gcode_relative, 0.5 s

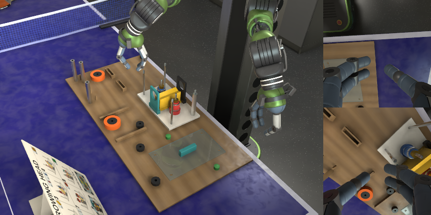R 451 -7 168, -3 2 -100, -78 62 4, 23, tips 0 -20 145, 12 19 146, -12 19 146. L 282 491 179, 0 0 -100, 15 99 0, 22, tips 0 20 145, 12 -19 147, -12 -19 147. Base. Camera 948 938 901, -42 -62 -66, -84 54 2

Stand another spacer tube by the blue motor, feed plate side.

T1 G91 G1 X50.0 Y-79.2 Z-4.7 A-0.4 B-0.7 C-20.2 S22.4
T2 G91 G1 X0.0 Y0.0 Z0.0 A0.0 B0.0 C0.0 S22.0
